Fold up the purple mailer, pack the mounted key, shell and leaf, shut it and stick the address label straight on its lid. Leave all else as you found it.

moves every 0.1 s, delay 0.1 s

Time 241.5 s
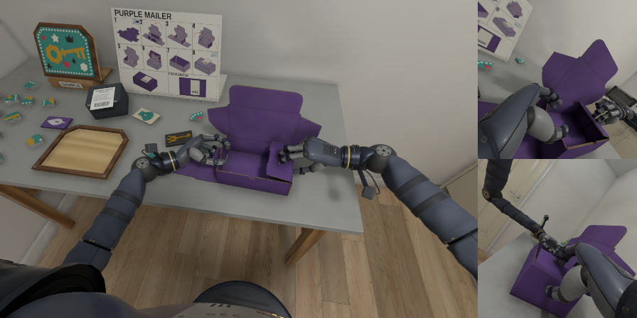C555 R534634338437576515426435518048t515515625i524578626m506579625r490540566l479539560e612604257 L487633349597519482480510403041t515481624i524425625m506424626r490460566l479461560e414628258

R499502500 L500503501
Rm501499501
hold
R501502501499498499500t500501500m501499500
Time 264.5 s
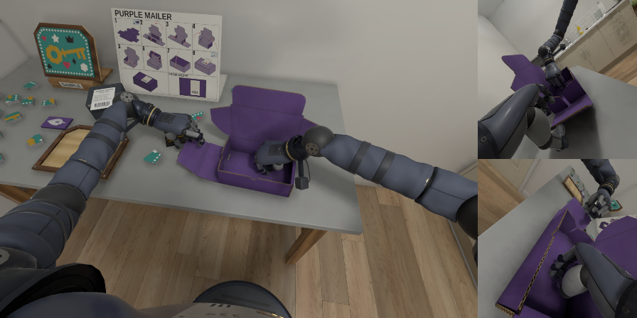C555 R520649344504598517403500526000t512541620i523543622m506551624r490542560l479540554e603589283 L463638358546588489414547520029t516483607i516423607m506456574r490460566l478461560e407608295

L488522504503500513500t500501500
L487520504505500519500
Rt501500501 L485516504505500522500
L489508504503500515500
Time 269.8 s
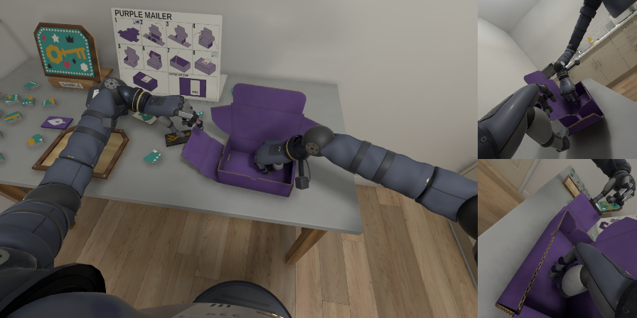C555 R521649344504598517403500526000t512540621i523542623m506551625r490542560l479540554e603589283 L465619357558581489421559516047t518492619i517409622m505452598r490460566l478461560e405607295

Lt499515502i506492501m501456518
Lt499506499i504497500m501473502
Lm501488499
hold
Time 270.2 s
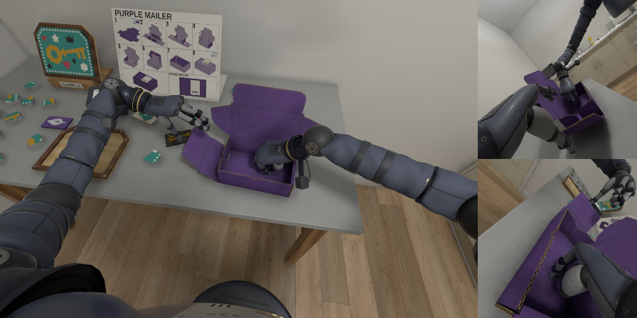C555 R521649344504598517403500526000t512540621i523542623m506551625r490542560l479540554e603588283 L465619357558581489421559516096t516511623i523394624m506399626r490460566l478461560e405607295

Rt501500500 Lt500501500
L489502501498500495500t500491501i500509501m500510500
L468503501497500486500t500488501i500512501m500512500e494499496
L458512503497500484500t500486501i500512500m500512500e495498499
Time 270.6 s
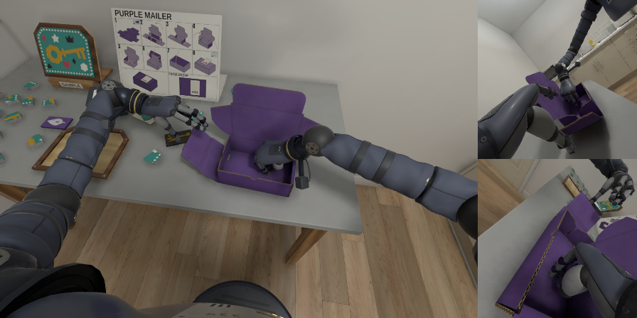C555 R520649344504598517403500526000t511540621i523542623m506551625r490542560l479540554e602588283 L459619357566574487427567514088t515506624i523404626m506403625r490460566l478461560e404607294

L462526505498500489500i500510500m500512500
L477537504498501495500i500510500m500512500
Ri506512504 L493543502499501499500i500511500m500512500
L502535501t500499498i500509500m500505500
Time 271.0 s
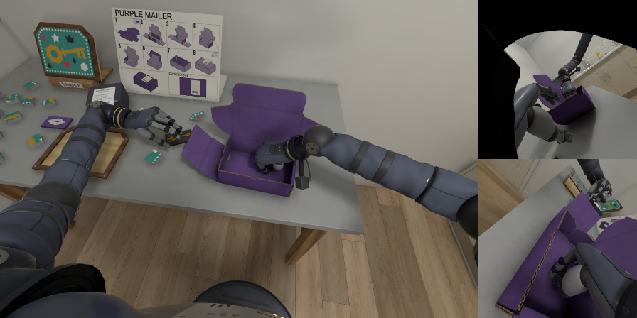C555 R521649344504598517403500526000t511540621i523542622m506551625r490542560l479540554e603588283 L448631358573566485435575513066t515496626i523415626m506415625r490460566l478461560e405606296

L502517501t500492500i500504500m500505500
Lt500489500i500502500
L500501501t500497500i500503499m500503499
Lt500487499i500509499m500508498r500500498l501500498
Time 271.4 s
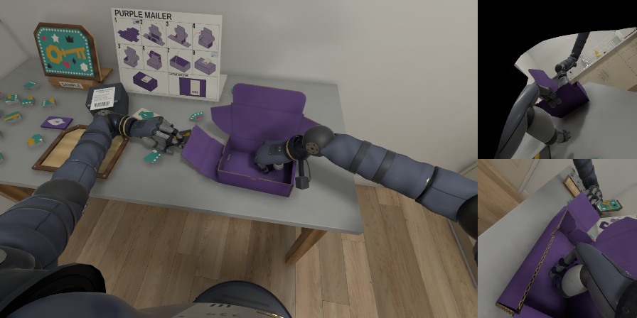C555 R521649344504598517403500526000t511540621i523542623m506551625r490542560l479540554e603588283 L449637358573567485435575513052t515488625i523421626m506421625r490460566l478461560e408607298

Lt500497500i501500500m501500500r500500501l501500500
Lt500489499i500503500m500504500r500500499l500500499
Rt501500500 Lt500502500i500495500m500496501r500500501l500500501
Li500497500
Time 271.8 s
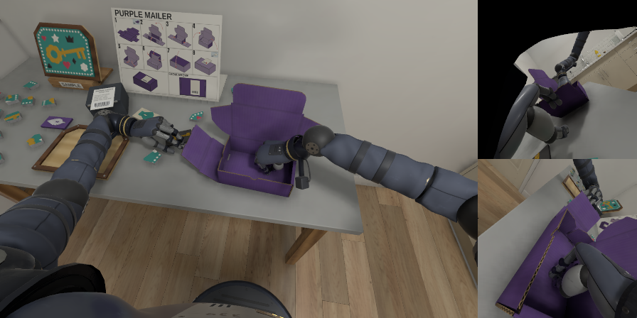C555 R521649344504598517403500526000t511540621i523542623m506551625r490542560l479540554e603588283 L449637358573567485434574513040t515481624i524425625m507425625r490460565l479461559e408607298

hold
hold
hold
Rt500501499
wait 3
L502501501
Rt501501500 L505500500
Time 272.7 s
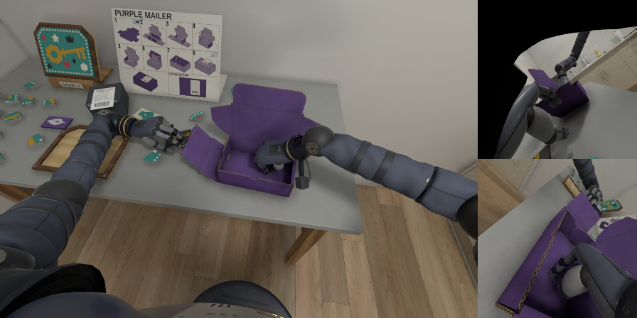C555 R521649344504598517403500526000t511539620i523541622m506551625r490542560l479540554e603588283 L449637358573567485434574513047t515484624i524422625m506422625r490460566l478461560e408607298

L516498497
L526495494
Ri506512504 L530487493500500501500
L530480494500500502500e496507488
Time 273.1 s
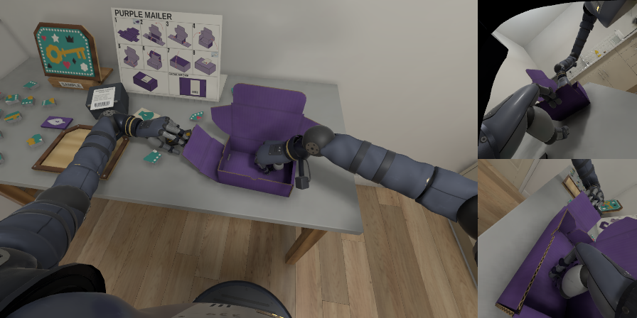C555 R521649344504598517403500526000t511539620i523541622m506551625r490542560l479540554e603588283 L455636356573567485434574513047t515484624i524422625m506422625r490460566l478461560e409610295

L531480494500500502500e498505491
L532483493500500502500
L535488493501499502500
L536494493501499503500
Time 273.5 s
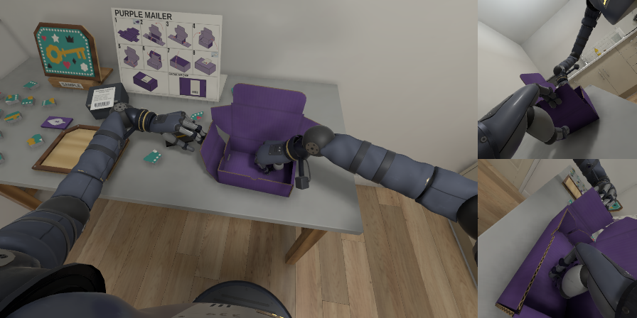C555 R521649344504598517403500526000t511539620i523541622m506551625r490542560l479540554e603589283 L469628353570570485432572514047t515484624i524422625m506422625r490460566l478461560e409613291

L535502493500500503500
L534510493500500504500
L527521495501500504500
L519527497501500504500
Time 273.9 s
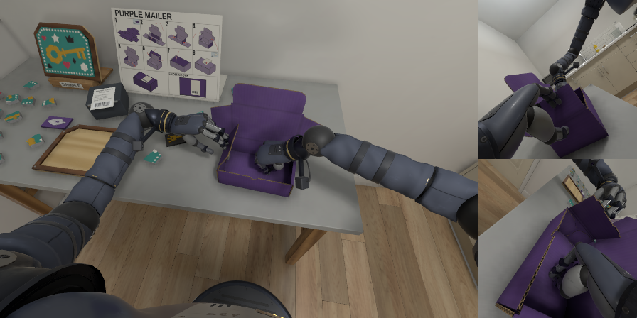C555 R521649344504598517403500526000t511539620i523541622m506551625r490542560l479540554e603589283 L484628349566574486428568514047t515484624i524422625m506422625r490460566l478461560e413616289

Ri506511504 L510521499501500503500
Rt502501500
hold
hold
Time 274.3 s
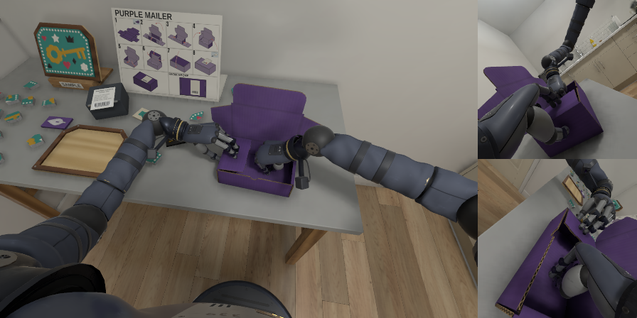C555 R521649344504598517403500526000t511539620i523541622m506551625r490542560l479540554e603589283 L489635348563576488425565515048t515485624i524422625m506421625r490460566l478461560e416618289

L500502503499502501500
L499502505500503502500t500499500
Rt501501500 L501503504502502509500t500491499i499504500m500504500r500500499l500500499
L503506502504501518500m500504499r500500498l500500498
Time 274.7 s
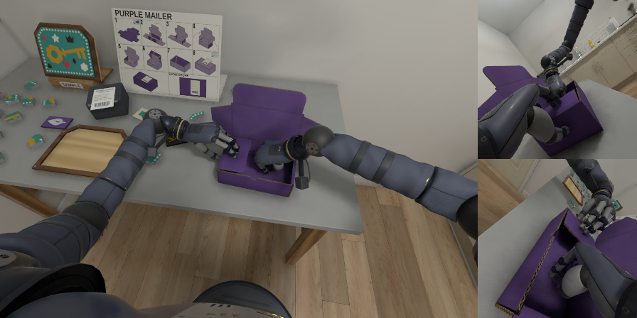C555 R521649344504598517403500526000t511539620i523542622m506551625r490542560l479540554e603589283 L489635349562577486425564517049t515484624i524421625m507420625r490460566l478461560e417617290

L503506501505500523500
L503506501505500523500t500495499i500504499m500505499r500500498l501500498
L503505501505500521500t500497500i500505500
L501505501505500520500t500497500i500503500
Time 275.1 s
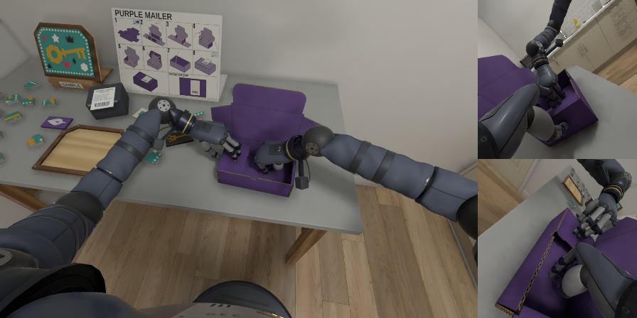C555 R521649344504598517403500526000t511539621i523542622m506551625r490542560l479540554e603589283 L489639349532594492408533522036t515476623i523426625m507425624r490460563l479460557e414612296

L500505501504500519500t500497500i500502500
L500505501504500517500t500497500i500503500m500503500
L499504501503500514500t500497500
L498503502502500512500i500503500m500503500
